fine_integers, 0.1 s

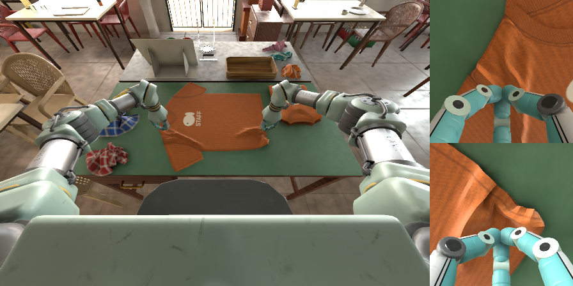R 582 -278 887, 0 0 -100, -100 -1 0, 0, tips 0 -8 147, 6 3 148, -6 4 148. L 583 278 887, 0 0 -100, 100 -1 0, 0, tips 0 8 147, 6 -3 148, -6 -3 148. Base. Head 0 58. Camera 97 0 1513, 53 0 -85, 0 -100 0
58203,-27787,88675,-22358,22047,32,0,0,-820,14702,643,278,14755,-611,352,14775,58283,27780,88749,22319,22074,-37,0,0,836,14709,603,-327,14777,-631,-271,14781,0,0,0,-5,10124

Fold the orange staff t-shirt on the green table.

58656,-28207,88616,-22884,21601,-50,389,0,-1420,14702,1243,678,14655,-1211,652,14675,58529,28399,88692,22657,21828,46,318,0,1336,14710,1203,-627,14678,-1231,-671,14681,13,2,0,-33,10099
